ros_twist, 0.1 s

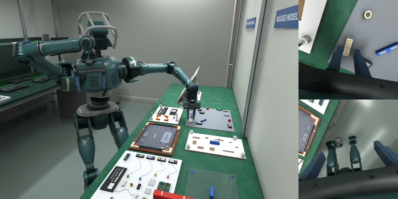R 392 -141 344, 0 0 -100, 0 -100 0, 110. L 359 519 38, 0 1 -100, 49 87 1, 26. Base. Camera 1384 -361 616, -83 45 -32, 48 88 0

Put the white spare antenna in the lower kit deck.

right_twist: {linear: {x: 0.000, y: 0.000, z: 0.000}, angular: {x: 0.00, y: 0.00, z: 0.00}}
right_gripper: {position: 0.110}
left_twist: {linear: {x: -0.009, y: -0.001, z: -0.012}, angular: {x: 0.00, y: 0.01, z: -0.04}}
left_gripper: {position: 0.026}
cmd_vel: {linear: {x: 0.000, y: 0.000}, angular: {z: 0.00}}
